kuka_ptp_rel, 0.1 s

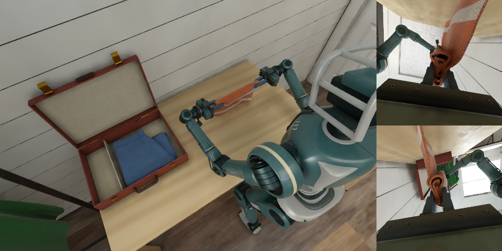R joints 29 12 6 83 93 -100 112, 499 -132 179, 1 99 -14, -100 1 0, 15. L joints 30 8 6 83 90 -100 112, 498 104 178, -1 -99 -14, 100 -1 0, 21. Torso joints 390. Base. Camera -37 514 1006, 51 -20 -84, -49 -87 -9

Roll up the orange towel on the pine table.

R: GRIP(9.7)
L: GRIP(18.9)
